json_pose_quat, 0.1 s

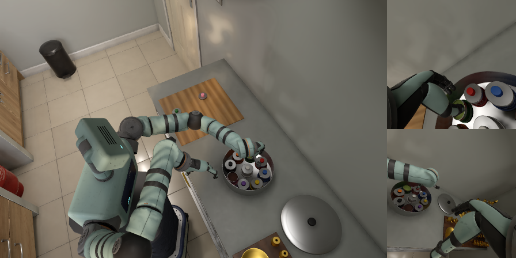R 404 20 368, 0 0 -100, 100 0 0, 81, tips 13 -10 103, 18 89 104, 3 90 105. L 642 244 115, 1 0 -100, -63 -77 -1, 33, tips 12 -16 105, 18 -62 106, 3 -63 106. Base. Camera 489 -365 1232, -12 55 -82, 99 8 -9
{"right": {"position": [0.404, 0.020, 0.368], "rotation": [0.000, 0.706, 0.708, -0.002], "gripper": 0.081, "thumb": [0.013, -0.010, 0.103], "index": [0.018, 0.089, 0.104], "middle": [0.003, 0.090, 0.105]}, "left": {"position": [0.642, 0.244, 0.115], "rotation": [0.001, -0.942, 0.336, -0.005], "gripper": 0.033, "thumb": [0.012, -0.016, 0.105], "index": [0.018, -0.062, 0.106], "middle": [0.003, -0.063, 0.106]}, "base": [0.000, 0.000, 0.000]}

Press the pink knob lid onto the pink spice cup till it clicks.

{"right": {"position": [0.404, 0.021, 0.367]}, "left": {"position": [0.612, 0.291, 0.114], "rotation": [0.001, -0.958, 0.286, 0.000], "gripper": 0.034, "thumb": [0.012, -0.016, 0.104], "index": [0.018, -0.063, 0.106], "middle": [0.003, -0.062, 0.105]}}
